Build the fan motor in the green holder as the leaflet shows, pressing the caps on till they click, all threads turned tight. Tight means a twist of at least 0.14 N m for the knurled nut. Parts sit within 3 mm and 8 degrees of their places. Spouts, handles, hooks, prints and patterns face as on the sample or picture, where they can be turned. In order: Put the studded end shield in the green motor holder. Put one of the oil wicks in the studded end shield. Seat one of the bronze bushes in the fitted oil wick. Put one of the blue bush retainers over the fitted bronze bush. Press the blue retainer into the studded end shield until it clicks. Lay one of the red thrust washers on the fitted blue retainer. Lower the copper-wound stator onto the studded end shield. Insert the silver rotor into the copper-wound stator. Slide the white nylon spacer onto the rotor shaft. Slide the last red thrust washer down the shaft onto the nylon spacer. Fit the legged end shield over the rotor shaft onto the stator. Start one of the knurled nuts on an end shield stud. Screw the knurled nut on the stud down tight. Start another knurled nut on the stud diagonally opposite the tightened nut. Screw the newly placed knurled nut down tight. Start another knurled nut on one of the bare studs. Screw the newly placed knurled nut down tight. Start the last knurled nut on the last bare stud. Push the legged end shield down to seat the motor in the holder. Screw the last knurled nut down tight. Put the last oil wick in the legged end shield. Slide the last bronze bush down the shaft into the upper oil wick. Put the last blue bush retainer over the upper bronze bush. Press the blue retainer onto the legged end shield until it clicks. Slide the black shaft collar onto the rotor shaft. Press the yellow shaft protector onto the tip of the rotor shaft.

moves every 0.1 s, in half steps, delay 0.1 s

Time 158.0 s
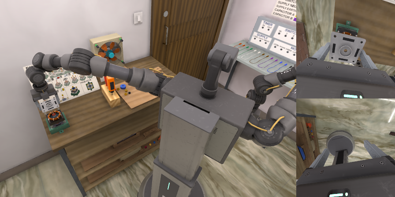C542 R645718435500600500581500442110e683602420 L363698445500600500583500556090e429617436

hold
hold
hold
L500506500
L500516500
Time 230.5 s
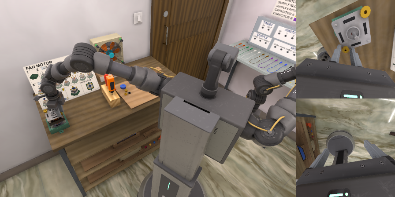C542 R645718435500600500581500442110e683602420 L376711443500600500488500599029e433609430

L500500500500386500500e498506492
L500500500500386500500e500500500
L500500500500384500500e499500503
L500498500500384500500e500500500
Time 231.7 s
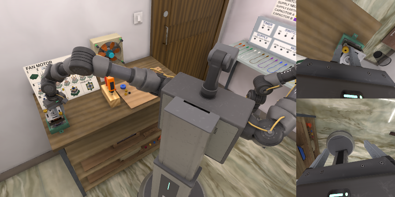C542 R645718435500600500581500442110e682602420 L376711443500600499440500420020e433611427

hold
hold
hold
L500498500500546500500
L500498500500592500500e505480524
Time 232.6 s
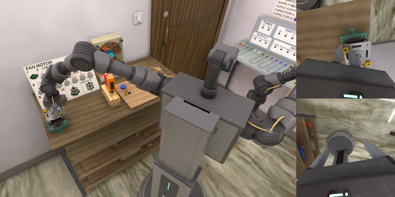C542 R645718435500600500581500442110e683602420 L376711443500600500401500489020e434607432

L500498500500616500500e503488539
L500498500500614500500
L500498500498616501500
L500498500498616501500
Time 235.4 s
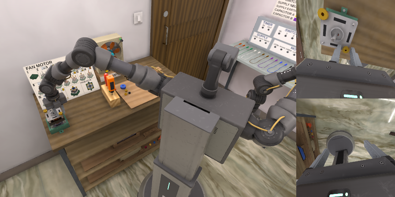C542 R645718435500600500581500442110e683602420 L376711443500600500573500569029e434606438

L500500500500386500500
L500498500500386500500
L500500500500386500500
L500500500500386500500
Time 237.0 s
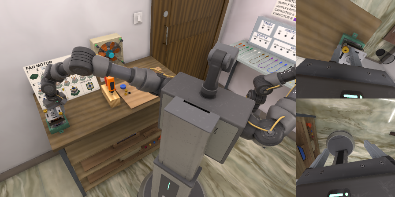C542 R645718435500600500581500442110e683602420 L376711443500600500436500423025e433611427

hold
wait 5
L499500498
hold
hold
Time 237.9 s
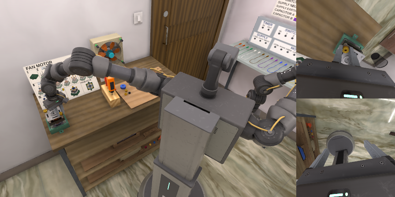C542 R645718435500600500581500442110e683602420 L376711443500600500441500419020e433611427

L499500498500546500500
L499500498500592500500e505482524
L499500498500614500500
L500500500500616500500
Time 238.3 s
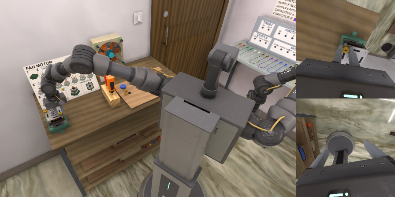C542 R645718435500600500581500442110e683602420 L376711443500600500409500458020e433609430

L500500500500618500500
L500500500500616500500
L499500498500616500500e502488541
L499500498498614501500
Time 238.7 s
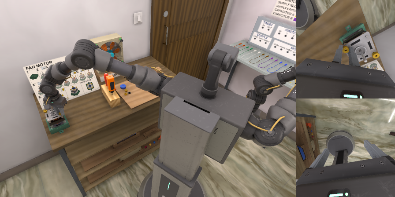C542 R645718435500600500581500442110e683602420 L376711443500600501408500540020e434606437

L499500498498614501500
L500500500498616501500
L500500500500616500500
L499500498500616500500
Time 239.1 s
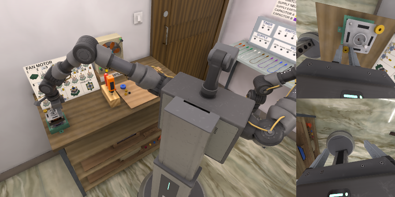C542 R645718435500600500581500442110e683602420 L376711443500600500458500591020e434605443

L499500498500616500500e500502522
L499500498498614501500
L500500500500616500500
L500500500500616500500
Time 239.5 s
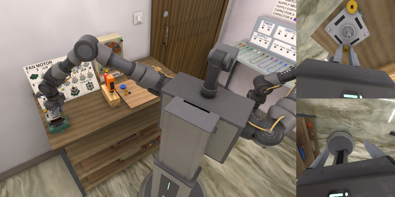C542 R645718435500600500581500442110e683602420 L376711443500600500538500592020e434605448

L500500500500616500500
L499500498500614500500
L499500498500616500500
L499500498500616500500
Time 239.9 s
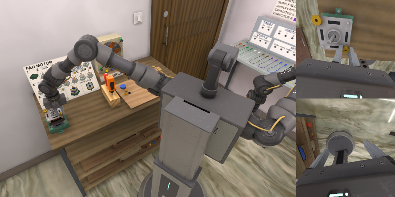C542 R645718435500600500581500442110e683602420 L376711443500600500594500534020e434606448

L500500500500616500500
L500500500500608500510
L500500500500570500508
L500500500500528500500
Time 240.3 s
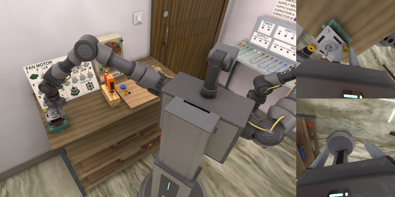C542 R645718435500600500581500442110e683602420 L376711443500600500591500458020e434606448

hold
L500500500500492500500
L500500500500454500500
L502500499500412500500e501496466
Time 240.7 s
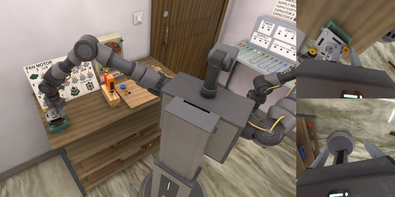C542 R645718435500600500581500442110e683602420 L376711443500600500594500465028e434605447

L502498499500390500500
L502498499500384500500
L499500498500384500500
L500500500500384500500
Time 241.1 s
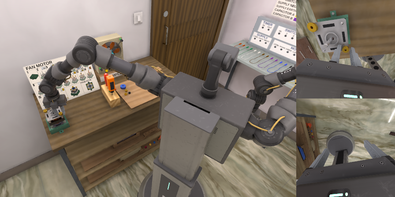C542 R645718435500600500581500442110e683602420 L376711442501600500594499534028e434605441

L500500500500386500500
L500500500498384501500
L500500500498384501500
L500500500500386500500
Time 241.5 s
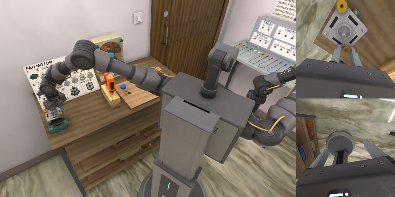C542 R645718435500600500581500442110e683602420 L376711443500600500538500592028e434607434

L500500500500386500500
L500500500500386500500
L500500500500384500500e498514481
L500500500500386500500e500506491
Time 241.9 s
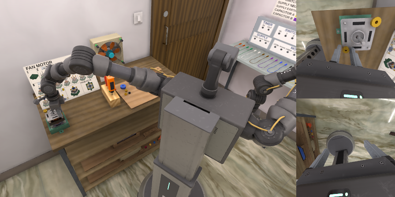C542 R645718435500600500581500442110e683602420 L376711443500600500458500591028e433610428

L500498500500386500500e499502498
L500498500500386500500e500500500
L500500500500384500500e499500503
L500500500500386500500e499500503
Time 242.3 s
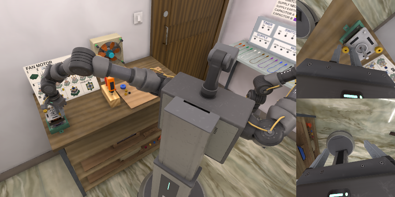C542 R645718435500600500581500442110e683602420 L376711443500600500402500520028e433611427

L500500500500386500500e499500503
L500500500500384500500e500500500
L500500500500384500500e500500500
L500500500500392500482e500500500
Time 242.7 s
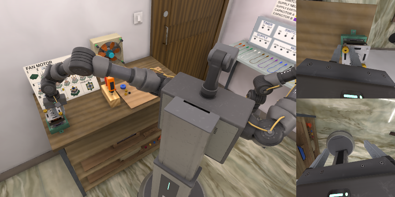C542 R645718435500600500581500442110e683602420 L376711443500600500419500442028e433611427

L500500500500428500500
L500498500500470500500
hold
hold
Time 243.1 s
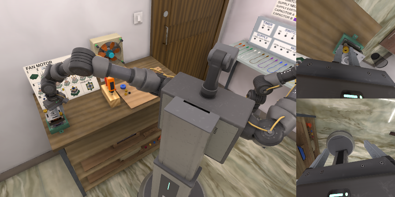C542 R645718435500600500581500442110e683602420 L376711443500600500441500419019e433611427

L499498498500500500500
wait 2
L500498500500546500500
L500500500500592500500e506480526
L500498500500612500500
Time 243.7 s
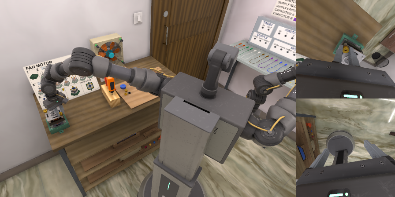C542 R645718435500600500581500442110e683602420 L376711443500600500426500433019e433610429

L500498500500614500500
L500498500500614500500
L499498498500616500500
L499498498498616501500
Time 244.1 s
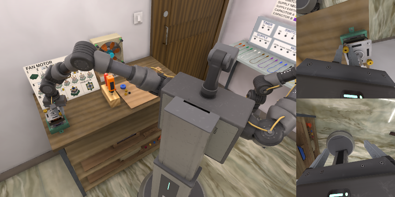C542 R645718435500600500581500442110e682602420 L376712443500600500400500508019e434607435

L499498498498614501500
L499498498500614500500
L499498498500614500500e501494539
L499498498500614500500
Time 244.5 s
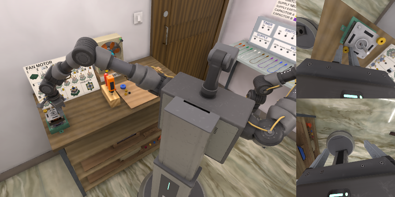C542 R645718435500600500581500442110e683602420 L376712443501600500431500572019e434606440

L500498500498614501500
L500498500499614503500
L500498500500610500500
L500498500500590500500
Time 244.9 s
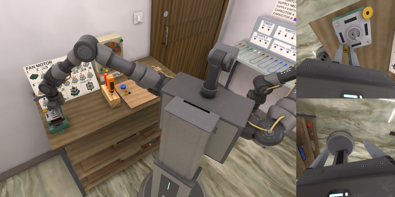C542 R645718435500600500581500442110e683602420 L376712443500600500515500599019e434605448

L499498498500568500500
L499498498500554500500
L500498500500550500500
L500498500500538500500
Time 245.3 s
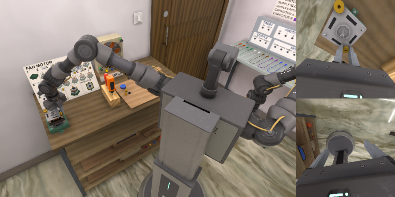C542 R645718435500600500581500442110e683602420 L376712442500600500556500583019e434606448

L500498500500526500500
L500498500500520500500
L502498499500520500500
L502498499500518500500
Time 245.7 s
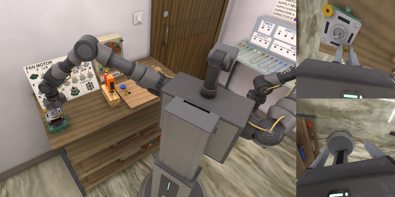C542 R645718435500600500581500442110e683602420 L376712442500600500572500569019e434606448

L502498499500518500500
L502498499500498500500
hold
hold
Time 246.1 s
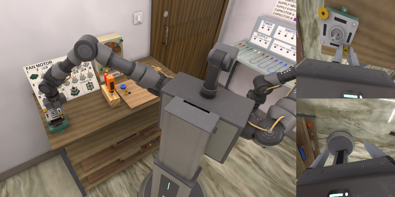C542 R645718435500600500581500442110e683602420 L376712443500600500577500564019e434605448

hold
hold
L500498500500498500512
hold
L500488500
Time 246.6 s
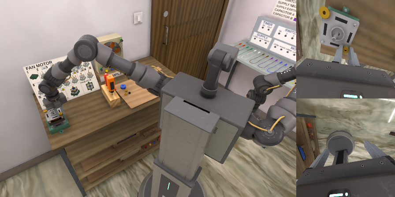C542 R645718435500600500581500442110e683602420 L376711443500600500576500565027e434605448

L501478502500498500500
L504468509500490500500
L510464520500482500500
L516468537500472500500
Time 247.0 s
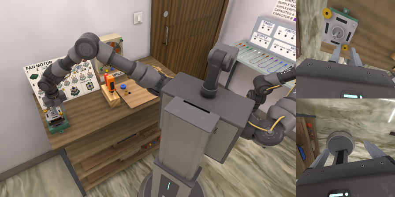C542 R645718435500600500581500442110e683602420 L376707444500600500573500569031e435603448

L522476556500468500500
L530486568500464500500
L532492571500462500508
L535494572500460500500
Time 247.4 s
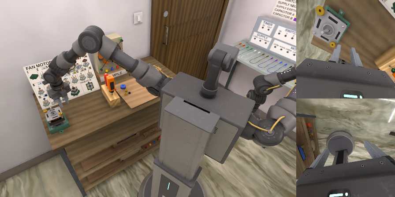C542 R645718435500600500581500442110e683602420 L382702457500600499552501586031e441596454

L535492572502460499500
L537492571502462499500
L538490570500462500500
L540488569500462500500
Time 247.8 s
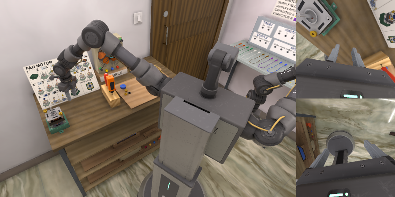C542 R645718435500600500581500442110e682602420 L390700472500600500526500597039e445592459

L539486568500462500500
L541484567502462499500
L543482566502460499500
L544480563500460500500
